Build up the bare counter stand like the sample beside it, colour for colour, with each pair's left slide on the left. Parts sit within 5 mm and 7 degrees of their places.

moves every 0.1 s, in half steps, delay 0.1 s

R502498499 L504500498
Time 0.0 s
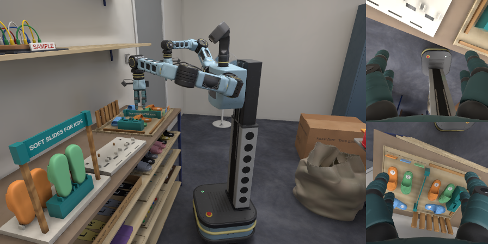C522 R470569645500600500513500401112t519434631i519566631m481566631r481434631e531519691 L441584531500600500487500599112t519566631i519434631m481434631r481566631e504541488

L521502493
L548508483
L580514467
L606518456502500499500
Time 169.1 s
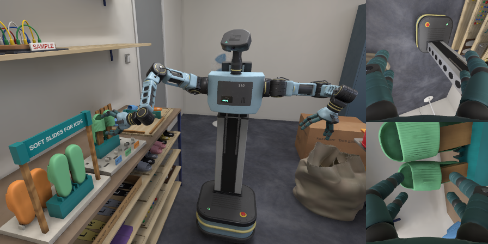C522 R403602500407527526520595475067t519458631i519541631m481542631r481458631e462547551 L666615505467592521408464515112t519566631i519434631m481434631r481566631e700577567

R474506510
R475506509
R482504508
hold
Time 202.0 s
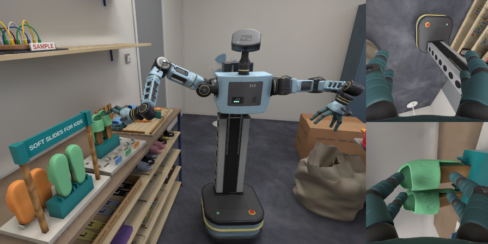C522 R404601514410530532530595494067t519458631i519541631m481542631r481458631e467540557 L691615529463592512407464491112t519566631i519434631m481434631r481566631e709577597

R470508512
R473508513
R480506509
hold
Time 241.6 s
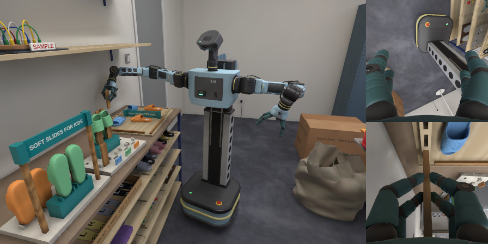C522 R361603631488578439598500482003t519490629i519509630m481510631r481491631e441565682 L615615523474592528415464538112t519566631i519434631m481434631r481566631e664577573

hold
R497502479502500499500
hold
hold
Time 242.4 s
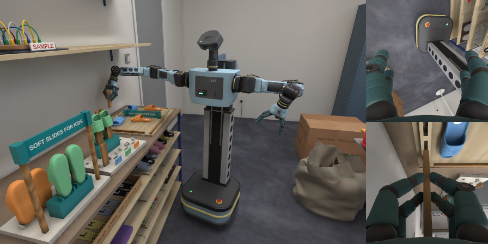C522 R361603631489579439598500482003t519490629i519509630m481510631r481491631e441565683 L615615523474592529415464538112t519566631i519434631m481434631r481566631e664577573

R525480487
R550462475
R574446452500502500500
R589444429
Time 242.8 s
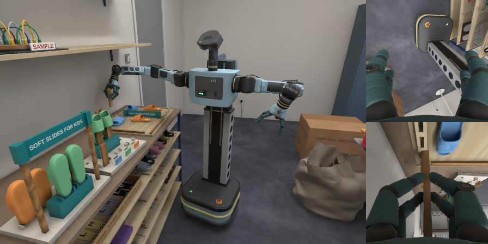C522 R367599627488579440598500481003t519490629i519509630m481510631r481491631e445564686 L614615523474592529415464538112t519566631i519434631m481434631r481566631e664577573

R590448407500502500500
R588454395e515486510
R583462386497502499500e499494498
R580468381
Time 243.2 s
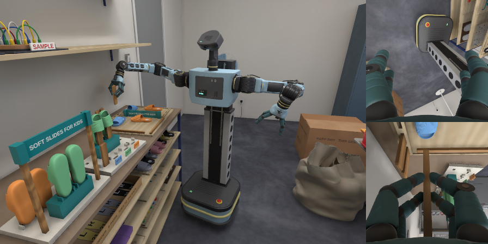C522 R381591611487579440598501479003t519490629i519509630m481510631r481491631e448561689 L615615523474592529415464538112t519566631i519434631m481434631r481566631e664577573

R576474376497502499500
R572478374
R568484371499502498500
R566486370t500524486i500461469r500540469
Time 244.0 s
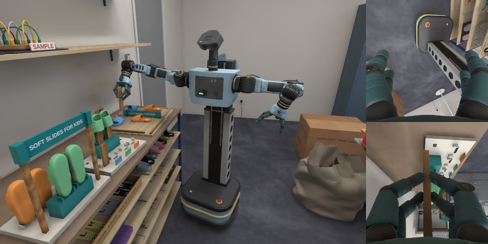C522 R403586568486579441597500477003t519490629i519509630m481510631r481491631e432565671 L615615522474592529415464538112t519566631i519434631m481434631r481566631e664577573

R552504366
R549506366497502499500e456554362
R547510365497504499500
R545514366498504501500
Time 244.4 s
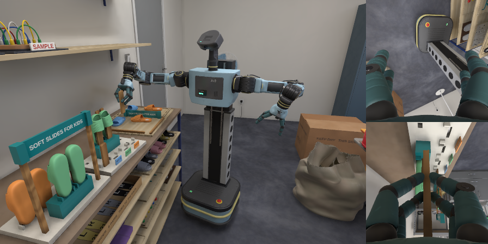C522 R411588545485579441597499475003t519490629i519509630m481510631r481491631e424574648 L615615522474592529415464538112t519566631i519434631m481434631r481566631e664577573

R542520365
R538524365498504501500
R533532365
R527538366498504501500
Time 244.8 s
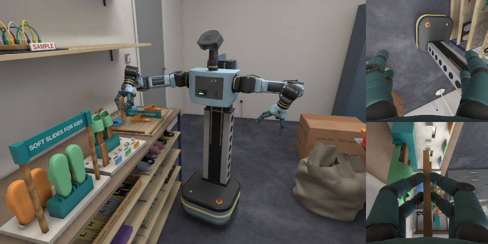C522 R418592522484579441596499473003t519490629i519509630m481510631r481491631e425579625 L615615522474592529415464538112t519566631i519434631m481434631r481566631e664577573

R518548371
R509558374499504503500
R495574387
R480588401499504503500
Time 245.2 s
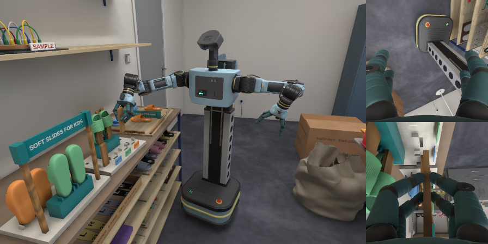C522 R420601501483579442596499471003t519490629i519509630m481510631r481491631e432581605 L615615522474592529415464538112t519566631i519434631m481434631r481566631e664577574

R460602431
R446608459
R450604484
R467590498
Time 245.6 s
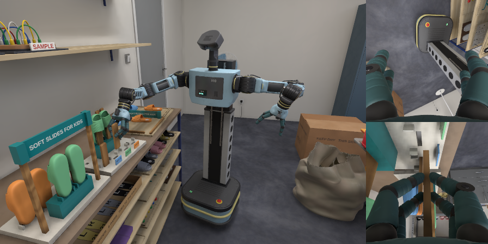C522 R414618490482579442596500470003t519490629i519509630m481510631r481491631e438585597 L615615522474592529415464538112t519566631i519434631m481434631r481566631e664577574

R484560504
R492530507
hold
hold
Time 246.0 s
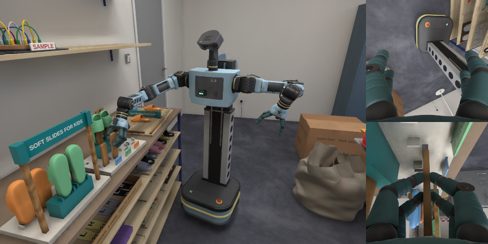C522 R412625490482579442595500470003t519490629i519509630m481510631r481491631e438588597 L615615522474592529415464538112t519566631i519434631m481434631r481566631e664577574

R497500504
hold
R497500504499502498500
R498504508
R498508508498502496500
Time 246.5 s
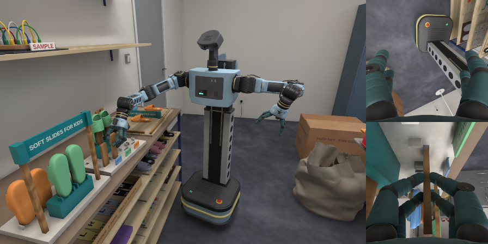C522 R412626491482579441595500470003t519490629i519509630m481510631r481491631e438588598 L615615522474592529415464538112t519566631i519434631m481434631r481566631e664577574

R498512508
R498512505
R499512503
R499516503
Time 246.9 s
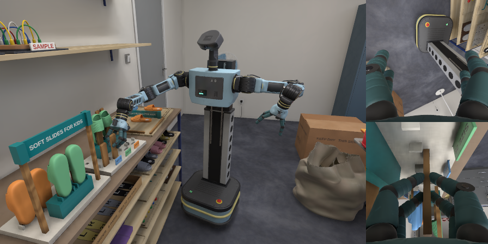C522 R411627491482579441595498469003t519490629i519509630m481510631r481491631e438589599 L615615522474592529415464538112t519566631i519434631m481434631r481566631e664577574

R499518503
R499520503
R499520503
R499520503t500523487i500461468m500460468
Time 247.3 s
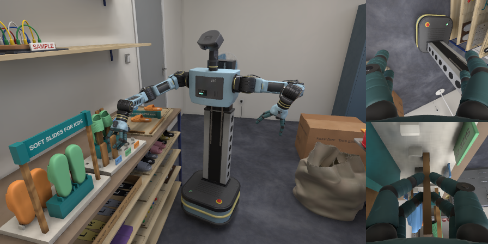C522 R411630491482579441595498469003t519490629i519509630m481510631r481491631e438590599 L615615522474592529415464538112t519566631i519434631m481434631r481566631e664577573

R499518503
R499520503
R499524503
R499528503
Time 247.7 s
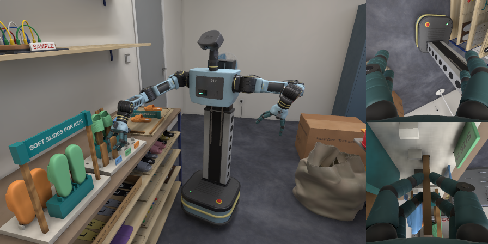C522 R412630491482578440595498469003t518490630i519509630m481510631r481491631e438591599 L615615523474592529415464538112t519566631i519434631m481434631r481566631e664577573

R498530501t500525485i500462471m500461470
R496530502
hold
R496530502
hold
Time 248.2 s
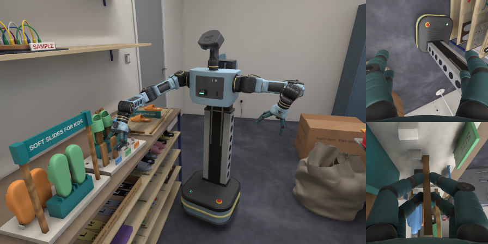C522 R412630491482578440595498469003t518490629i519509630m481510631r481491631e439591598 L615615523474592529415464538112t519566631i519434631m481434631r481566631e664577573

hold
hold
R496534502
R496538502
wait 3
R496528502
R496520502
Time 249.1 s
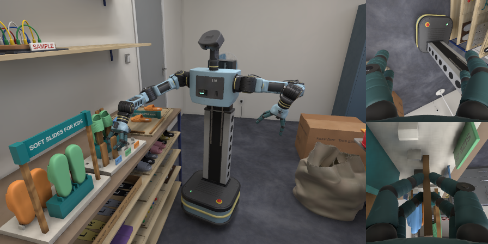C522 R412630491482578439595498469003t518490629i519509630m481510631r481491631e439591598 L616615523474592529415464538112t519566631i519434631m481434631r481566631e664577573

R496510502
R496502502
R498492501
R498484501
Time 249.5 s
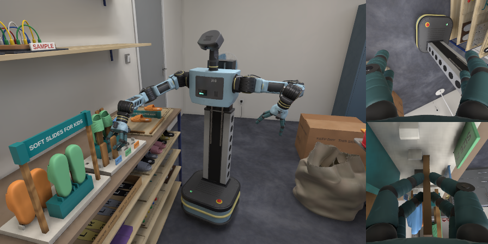C522 R412630491482579441595498469003t518490629i519509630m481510631r481491631e438591599 L615615522474592529415464538112t519566631i519434631m481434631r481566631e664577573

R499474503
R500468504
R501472506
hold
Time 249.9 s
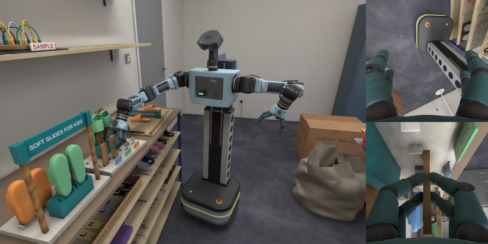C522 R411627491483579441595498469003t518490629i519509630m481510631r481491631e438589599 L615615522474592529415464538112t519566631i519434631m481434631r481566631e664577574

hold
hold
hold
hold
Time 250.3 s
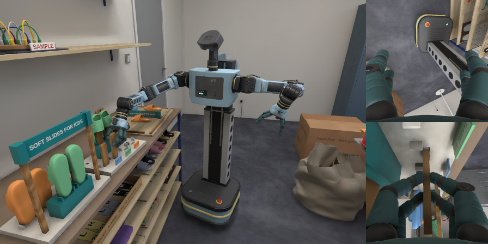C522 R411626491482579441595498469003t518490629i519509630m481510631r481491631e438589599 L615615522474592529415464538112t519566631i519434631m481434631r481566631e664577574

hold
hold
R500500504
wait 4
R501500502500498500500
R500502500
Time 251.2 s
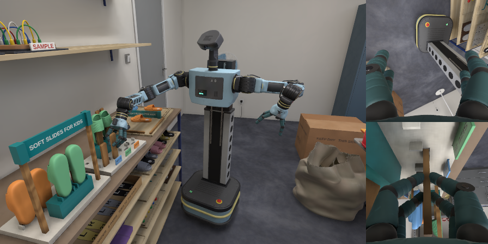C522 R411626492482579441595498469003t518490629i519509630m481510631r481491631e438589599 L615615522474592529415464538112t519566631i519434631m481434631r481566631e664577574

R500508500
R501510502
R502514504
R500514504
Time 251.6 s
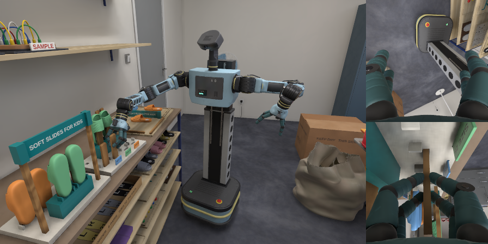C522 R412627491483579441595498470003t518490629i519509630m481510631r481491631e438589599 L615615522474592529415464538112t519566631i519434631m481434631r481566631e664577574

R499520503
R499520503
R499520503
R499520503
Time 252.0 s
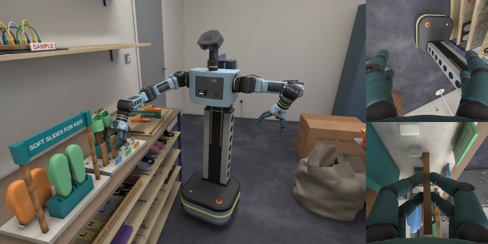C522 R412630491483579441595498470003t518490629i519509630m481510631r481491631e438590599 L615615522474592529415464538112t519566631i519434631m481434631r481566631e664577573

R499520503
R499520503
R499524503
R499528503
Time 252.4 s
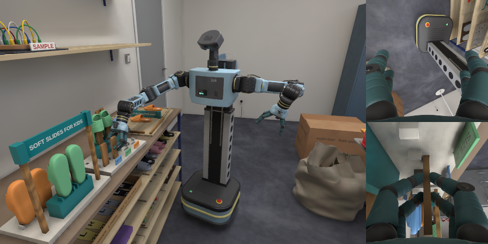C522 R412630491483578440595498470003t518490629i519509630m481510631r481491631e438591598 L615615523474592529415464538112t519566631i519434631m481434631r481566631e664577573

R497534504
R496538502
hold
hold
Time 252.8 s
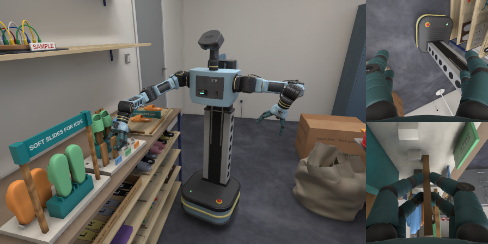C522 R412630491482578440595499470003t518490629i519509630m481510631r481491631e439591598 L616615523474592529415464538112t519566631i519434631m481434631r481566631e664577573

hold
R496536502
R496528502
R496520502
R496510502
R496502502
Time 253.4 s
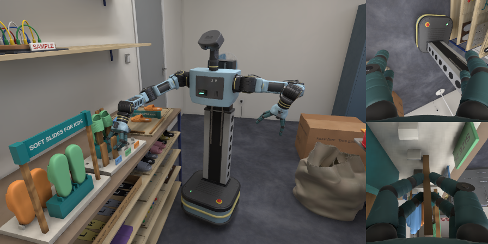C522 R412630491482578440595499470003t518490629i519509630m481510631r481491631e439591598 L615615523474592529415464538112t519566631i519434631m481434631r481566631e664577573

R496492502
R499484503
R499474503
R500468504
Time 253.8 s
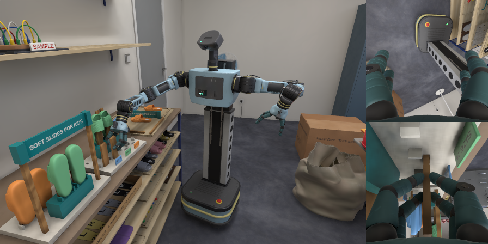C522 R411629491483579441595498470003t518490629i519509630m481510631r481491631e438590598 L615615522474592529415464538112t519566631i519434631m481434631r481566631e664577573

R500472504
hold
hold
R502498504
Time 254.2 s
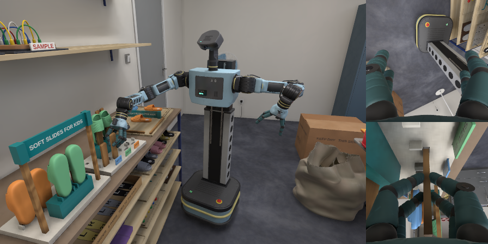C522 R411626491483579441595498470003t518490629i519509630m481510631r481491631e438589599 L615615522474592529415464538112t519566631i519434631m481434631r481566631e664577574

hold
hold
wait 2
R499500503
R499504503
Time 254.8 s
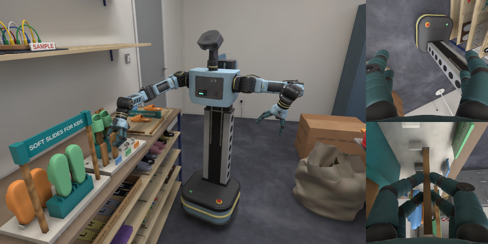C522 R412626491483579441595498470003t518490629i519509630m481510631r481491631e438589599 L615615522474592529415464538112t519566631i519434631m481434631r481566631e664577574

R499508503
R499512503
R499514503
R501514502
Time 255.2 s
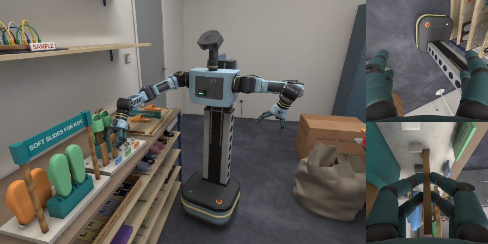C522 R412627491483579441595498470003t518490629i519509630m481510631r481491631e438589599 L615615522474592529415464538112t519566631i519434631m481434631r481566631e664577574

R500518504
R499520503
R499522503
R499520503
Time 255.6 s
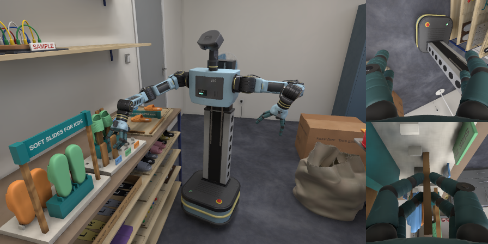C522 R412629491483579441595498470003t518490629i519509630m481510631r481491631e438590599 L615615522474592529415464538112t519566631i519434631m481434631r481566631e664577573

R499520503
R499520503
R499524503
R499528503
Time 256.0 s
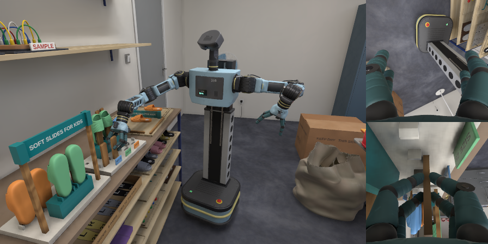C522 R412630491483578440595498470003t518490629i519509630m481510631r481491631e438591598 L615615523474592529415464538112t519566631i519434631m481434631r481566631e664577573

R497532504
R497536504
hold
R496536502
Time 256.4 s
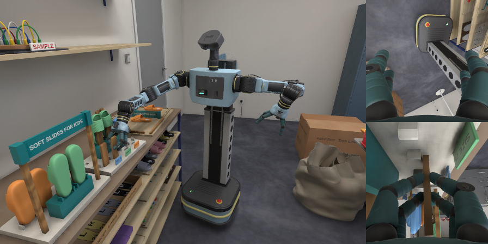C522 R412630491482578440595499470003t518490629i519509630m481510631r481491631e439591599 L616615523474592529415464538112t519566631i519434631m481434631r481566631e664577573

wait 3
R496528502
R496518502
R496510502
R496500502
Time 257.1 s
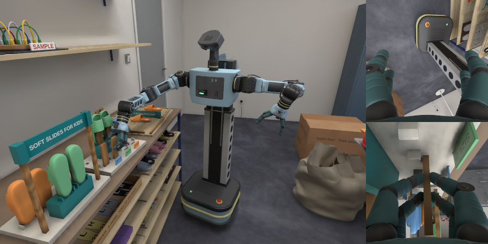C522 R412630491482578440595499470003t518490629i519509630m481510631r481491631e439591598 L615615523474592529415464538112t519566631i519434631m481434631r481566631e664577573

R497492504
R499482503
R499474503
R500466504
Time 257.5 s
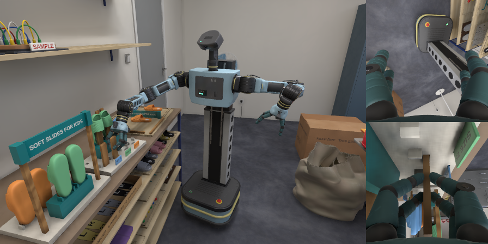C522 R412630491483579441595498470003t518490629i519509630m481510631r481491631e438590598 L615615522474592529415464538112t519566631i519434631m481434631r481566631e664577573

hold
hold
hold
hold
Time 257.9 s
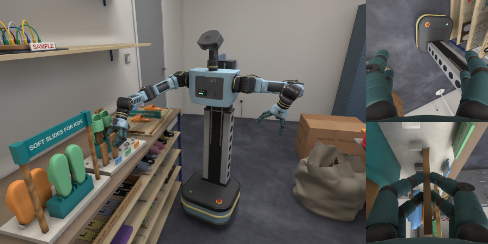C522 R412626492483579441595498470003t518490629i519509630m481510631r481491631e438589599 L615615522474592529415464538112t519566631i519434631m481434631r481566631e664577574

R500500500
hold
hold
R500498504499500498500
R501500502
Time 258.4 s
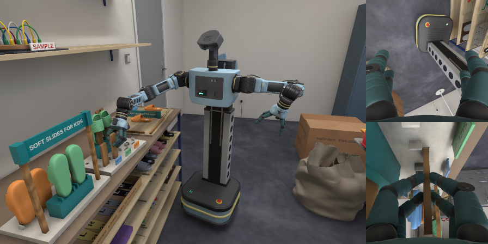C522 R412626491483579441595498470003t518490629i519509630m481510631r481491631e438589598 L615615522474592529415464538112t519566631i519434631m481434631r481566631e664577574

R501504502
R501508502
R499512503
R499514503
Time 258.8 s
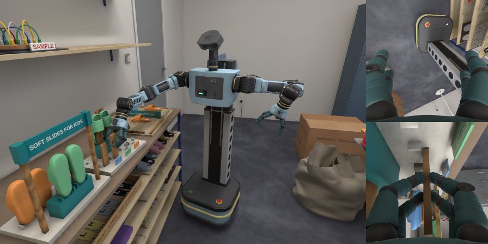C522 R412627491484579441595497470003t518490629i519509630m481510631r481491631e438589598 L615615522474592529415464538112t519566631i519434631m481434631r481566631e664577574

R500514504
R500518504
R499520503
R499520503
